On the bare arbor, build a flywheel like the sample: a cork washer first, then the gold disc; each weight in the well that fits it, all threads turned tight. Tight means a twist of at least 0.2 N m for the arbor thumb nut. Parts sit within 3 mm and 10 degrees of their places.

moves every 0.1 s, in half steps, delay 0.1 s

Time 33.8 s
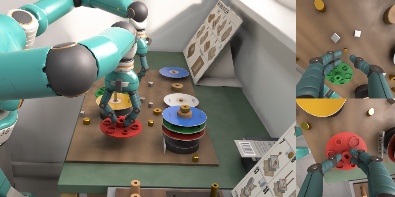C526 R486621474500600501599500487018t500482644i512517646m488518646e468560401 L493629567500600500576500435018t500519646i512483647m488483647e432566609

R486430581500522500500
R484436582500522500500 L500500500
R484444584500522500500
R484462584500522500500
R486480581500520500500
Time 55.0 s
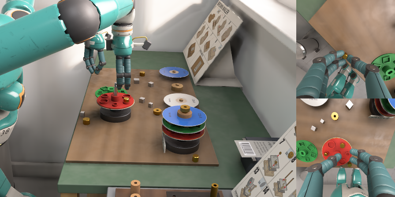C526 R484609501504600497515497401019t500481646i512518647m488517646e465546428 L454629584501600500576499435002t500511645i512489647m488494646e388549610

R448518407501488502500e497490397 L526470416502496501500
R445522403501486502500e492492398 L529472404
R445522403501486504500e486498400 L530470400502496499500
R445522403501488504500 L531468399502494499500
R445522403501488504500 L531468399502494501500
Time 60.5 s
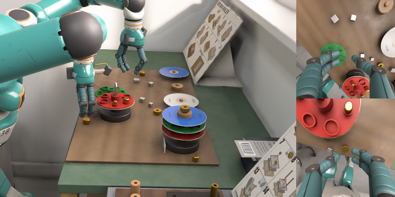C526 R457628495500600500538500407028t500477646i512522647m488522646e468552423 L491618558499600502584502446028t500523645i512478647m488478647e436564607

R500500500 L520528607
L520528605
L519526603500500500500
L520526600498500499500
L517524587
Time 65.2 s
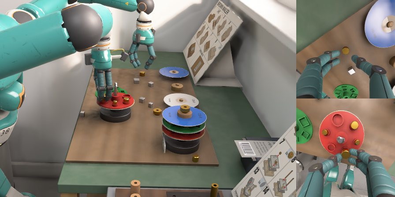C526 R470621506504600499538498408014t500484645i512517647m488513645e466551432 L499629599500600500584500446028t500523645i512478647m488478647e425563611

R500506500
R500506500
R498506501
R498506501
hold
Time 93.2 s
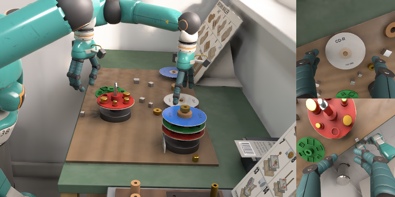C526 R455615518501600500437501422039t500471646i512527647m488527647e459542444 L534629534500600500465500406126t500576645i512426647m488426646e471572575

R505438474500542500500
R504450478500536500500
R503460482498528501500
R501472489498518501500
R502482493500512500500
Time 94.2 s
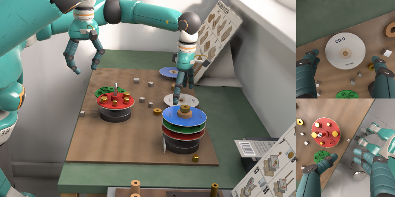C526 R456601512501600500416501446039t500471646i512527647m488528647e456533438 L534629534500600500465500406126t500576645i512426647m488426646e471572575

R553494466500498500500
R572494454500496500500
R587490448500494500500
R592490444500494500500
R594492442500494500500
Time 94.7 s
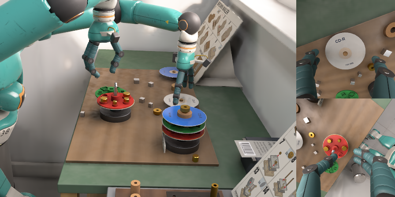C526 R474599501501600500417501444039t500471646i512527647m488528647e459536429 L534629534500600500465500406126t500576645i512426647m488426646e471572575

R593494440500494500500
R596498441499494498500
R596504441499494498500e511518480
R594506442
R590506445500496500500
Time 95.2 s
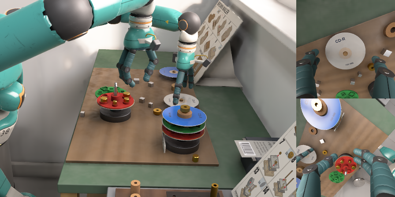C526 R502599483501600500420501439039t500471646i512527647m488528647e464543418 L534629534500600500465500406126t500576645i512426647m488426646e471572575

R578506453500494500500
R562506461
R543504475499498498500
R527502484
R512500492
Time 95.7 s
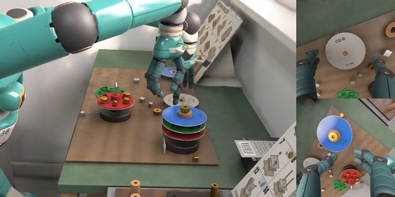C526 R517600474500600500422500437039t500471646i512527647m488528647e466548419 L534629534500600500465500406126t500576645i512426647m488426646e471572575

hold
hold
R510504491500498500500t500505500i500495500m500495500
R521508479500496500500i500494500
R533514463500494500500t500505500i500494500m500494500
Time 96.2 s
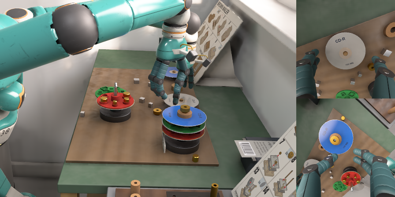C526 R519601471501600500423501436033t500474646i512524647m488525647e466549418 L534629534500600500465500406126t500576645i512426647m488426646e471572575

R546520451500490500500i500498500m500498500
R556530440500490500500t500504499i500496499m500497499
R561540437499488498500t500503500i500498500m500497500
R558542440499490498500t500503499i500497499m500497499
R548544449500492500500t500501500i500499500m500499500
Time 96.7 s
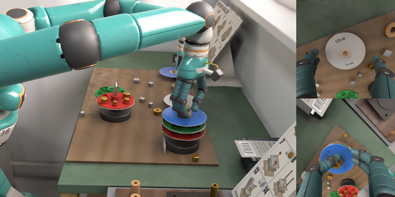C526 R533609456501600500430501429024t500479645i512520647m488520646e469557417 L534629534500600500465500406126t500576645i512426647m488426646e471572575

R530554468500494500500
R515564485
R505564495
R501556498
R500542500
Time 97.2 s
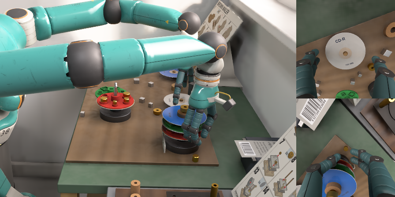C526 R538625451501600500432500427023t500479645i512519647m488520646e471566416 L534629534500600500465500406126t500576645i512426647m488426646e471572575

R500526500
R500512500
hold
hold
R497504503498506501500
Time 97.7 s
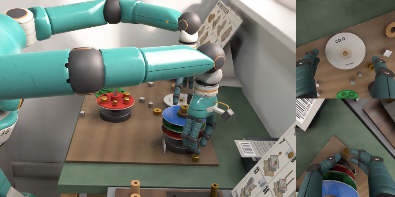C526 R538628451501600500431500427023t500479645i512519647m488520646e471568416 L534629534500600500465500406126t500576645i512426647m488426646e471572575

R495508505498514501500
R493512506500516500500
R493518506500516500500
R495528504500510500500
R499534502
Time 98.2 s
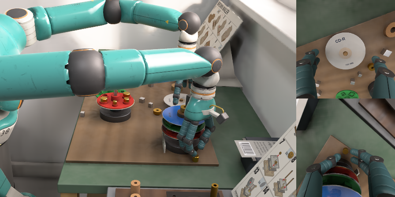C526 R536632452500600499423500436023t500479645i512519647m488520646e471568415 L534629534500600500465500406126t500576645i512426647m488426646e471572575

R500528500
R500518500
hold
hold
hold
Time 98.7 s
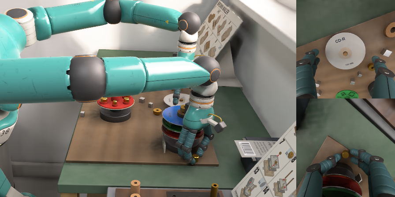C526 R536637452501600499423500436023t500480645i512519647m488520646e472571415 L534629534500600500465500406126t500576645i512426647m488426646e471572575

Rt500504500i500495500m500496500
hold
Rt500504500i500495500m500496500
Rt500504500i500495500m500496500
Rt500504500m500496500
Rt500501500i500499500m500499500
Rt500503498i500497498m500498499
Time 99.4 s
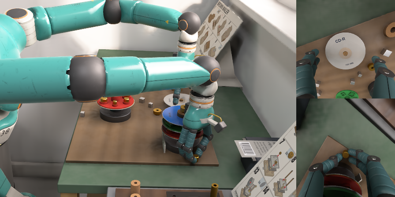C526 R536637452501600499423500436012t500485646i512514647m488514646e472571415 L534629534500600500465500406126t500576645i512426647m488426646e471572575

Rt500503498
R500492500t500505498i500495498m500497499
R500478500t500504499
R500454500
R500430500i500494499
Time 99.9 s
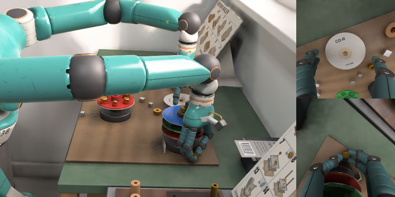C526 R536634452500600499423500436009t500486645i512514646m488511645e471569415 L534629534500600500465500406126t500576645i512426647m488426646e471572575

R500414500
R501410502
R492420509
R479440521e489458505
R460454536
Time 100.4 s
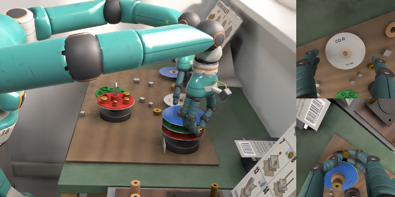C526 R536614453501600500423500436009t500486645i512514647m488511645e470560417 L534629534500600500465500406126t500576645i512426647m488426646e471572575

R443460554498500501500
R429470566
R425484572499500502500
R422494575
R422500576499500502500
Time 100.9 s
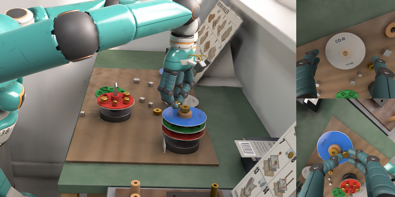C526 R518604470500600498423499436009t500486645i512514647m488511645e466549417 L534629534500600500465500406126t500576645i512426647m488426646e471572575

R422500576
R422502575499500502500
R422502575
R422502575
R422502576498500501500
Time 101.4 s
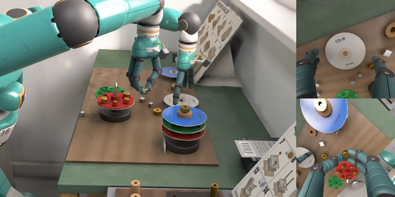C526 R499605488499600497423498436009t500486645i512514647m488511645e465546424 L534629534500600500465500406126t500576645i512426647m488426646e471572575

R424500576e485484556
R423502574499500502500e481484557
R428502568e482490555
R438514559
R453532547
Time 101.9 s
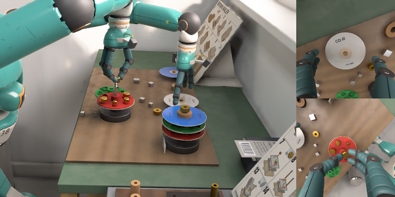C526 R477606510498600496423496436009t500486645i512514647m488511645e460543441 L534629534500600500465500406126t500576645i512426647m488426646e471572575

R466550533
R477558521i500493497
R487552512
R495538505
R498522501
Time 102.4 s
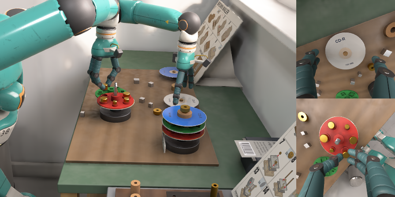C526 R470618517498600496423496436009t500486645i512513647m488511645e461548446 L534629534500600500465500406126t500576645i512426647m488426646e471572575

R500510500
hold
hold
hold
R500502500498502499500
R498504501496502499500
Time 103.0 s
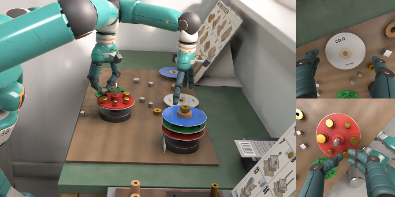C526 R470620517498600496423496436009t500486645i512513647m488511645e461549447 L534629534500600500465500406126t500576645i512426647m488426646e471572575

R498504501
R500504500
R500506500
R500508500
R500506500
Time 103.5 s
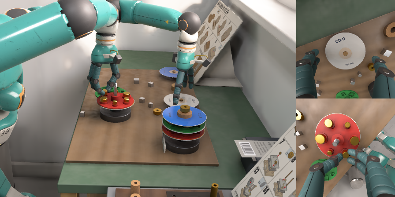C526 R470622517498600494423495437009t500486645i512513647m488511645e461549448 L534629534500600500465500406126t500576645i512426647m488426646e471572575

R500504500
hold
hold
hold
R500500500500498500500t500502500i500497499
Rt500499500i500499500
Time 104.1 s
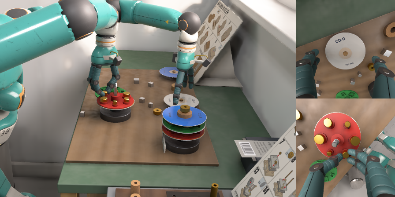C526 R470622517498600494423495437009t500486645i512513647m488511645e461550448 L534629534500600500465500406126t500576645i512426647m488426646e471572575

Rt500499500i500502500m500502500
Rt500497500i500503500m500503500
Rm500504500
R500496500i500502500
R500484500i500502500m500503501
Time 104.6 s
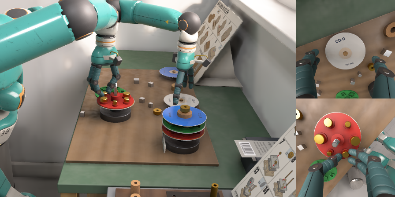C526 R470623517498600494423495436015t500483645i512516647m488513645e461550448 L534629534500600500465500406126t500576645i512426647m488426646e471572575

R500470500m500503501
R500462500t500499500
R500462500m500502501
R500476500
hold
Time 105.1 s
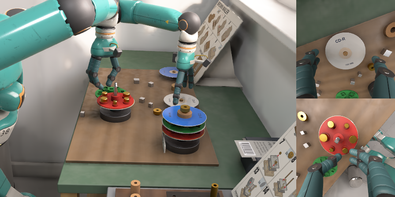C526 R470615517498600494423495436018t500481645i512517647m488517646e460546447 L534629534500600500465500406126t500576645i512426647m488426646e471572575

R500500500
hold
L500502500
R500500500 L500510500
L500518500
L500526500500502500500
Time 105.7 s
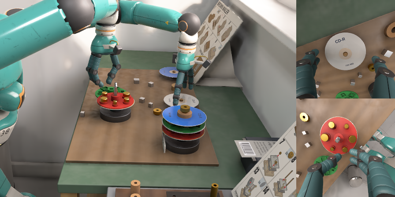C526 R470614517498600494423495436019t500481645i512518647m488517647e460546447 L534630534500600500465500406126t500576645i512426647m488426646e471572575

L498532501
L500528500
L500518500
L500508500
hold
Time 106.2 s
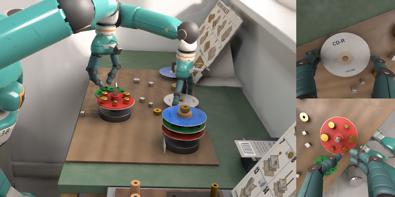C526 R470614517498600494423495436019t500481645i512518647m488517647e460546447 L534636534500600500464500407126t500576645i512426647m488426646e471575575

hold
Lt500491500i500509500m500509500
Lt500487500i500512500m500513500
Lt500488500i500511500m500512500
Lt500499501i500500501m500500501
Lt500496503i500501502m500501502
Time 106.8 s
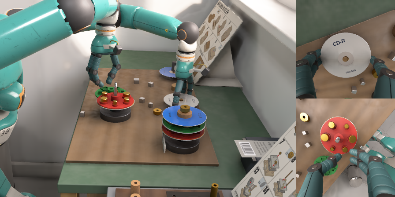C526 R470614517498600494423495436019t500481645i512518647m488517647e460546447 L534636534500600500464500407114t500567645i512436646m488436646e471575575

Lt500492503i500504502m500504502
R498500494 L500492500t500493502
R496500480500498500500 L500480500t500492501i500507501m500507501
R491500461500496500500 L493466496
R485500440502492499500 L479456492i500507501
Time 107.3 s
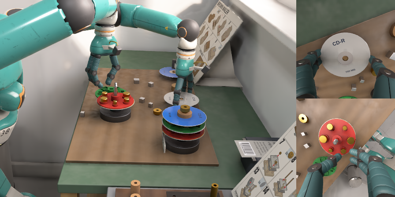C526 R469614514499600494424495435019t500481645i512518647m488517647e460545445 L534633534500600500464500407114t500566646i512435648m488435647e471574575

R482500422502488499500 L458450483i500506501
R478500409502486499500e505476407 L433452471
R476500403502486499500 L419454465e475466528
R476500403502488499500 L412454463
R476506403502488501500 L410454463
